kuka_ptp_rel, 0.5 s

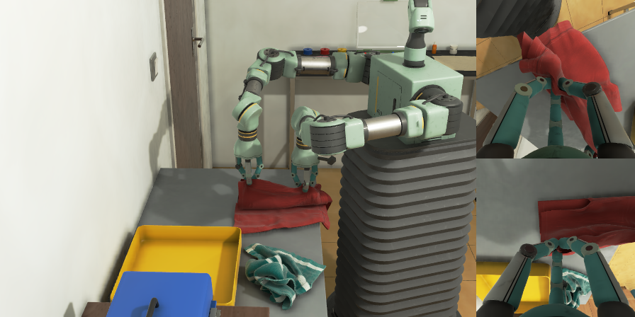R joints 97 16 -109 82 -106 89 84, 549 -61 927, 0 0 -100, -69 73 0, 3, tips 0 -2 146, 8 9 146, -10 10 145. L joints 91 10 -104 114 -122 91 156, 370 -18 892, 0 0 -100, 20 98 0, 3, tips 0 11 146, 8 -5 146, -6 -4 147. Torso joints 374. Base. Camera 1017 1650 1891, -22 -87 -45, -97 26 -2

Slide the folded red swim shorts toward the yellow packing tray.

R: PTP_REL {A1 -3.97, A2 -5.99, A3 -0.54, A4 -8.41, A5 -0.28, A6 -1.70, A7 -3.31}
R: GRIP(34.6)
L: PTP_REL {A1 -2.36, A2 3.27, A3 -1.51, A4 0.12, A5 -2.49, A6 -1.19, A7 2.35}
L: GRIP(36.1)
